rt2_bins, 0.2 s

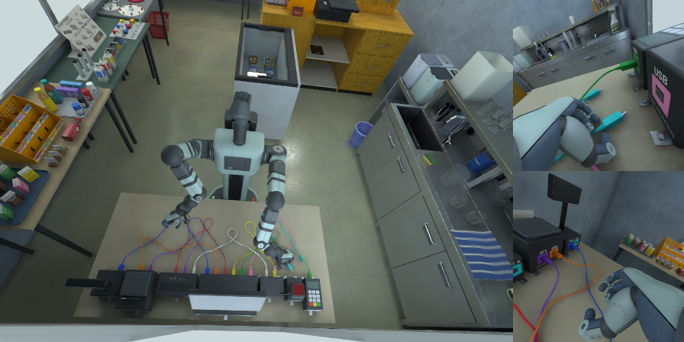R 458 -305 135, 42 0 -91, 0 -100 0, 22, tips 14 15 91, 13 63 92, 5 36 62, -8 34 56. L 573 326 -2, 40 21 -89, 48 -88 1, 12, tips 15 -22 90, 14 -57 91, 5 -36 62, -8 -34 55. Base. Camera 865 -2 1336, -55 9 -83, -2 99 12

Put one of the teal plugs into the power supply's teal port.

0 128 128 128 128 128 128 186 128 128 128 128 128 128 128 128 128 128 128 128 127 128 126 129 128 128 218 128 128 128 128 128 128 128 128 128 128 128 128 128 128 128
